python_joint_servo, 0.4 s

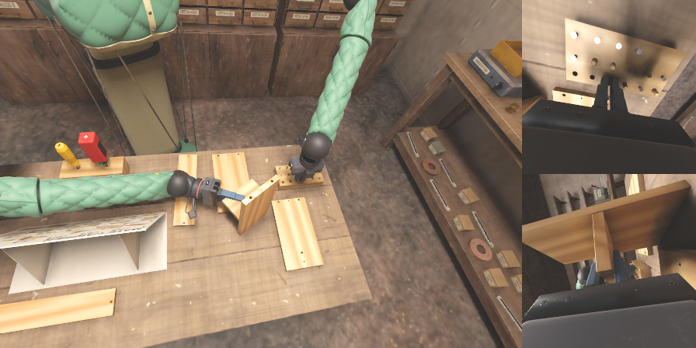R joints 45 36 -95 103 -72 -40 32, 686 48 117, 75 66 1, 1 0 -100, 16. L joints 75 50 -111 99 73 -60 30, 709 305 56, -1 0 -100, 42 91 0, 6. Torso joints 889. Base. Camera 950 -182 868, -35 39 -85, 58 80 13
right.servo_j([0.783, 0.636, -1.655, 1.801, -1.253, -0.700, 0.561])
right.gripper.move(0.016)
left.servo_j([1.304, 0.872, -1.931, 1.725, 1.277, -1.054, 0.526])
left.gripper.move(0.006)
torso.move(0.889)
base.move(0.000, 0.000, 0.000)

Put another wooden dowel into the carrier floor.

right.servo_j([0.782, 0.636, -1.656, 1.801, -1.245, -0.698, 0.560])
right.gripper.move(0.000)
left.servo_j([1.357, 0.905, -1.897, 1.797, 1.306, -1.130, 0.536])
left.gripper.move(0.000)
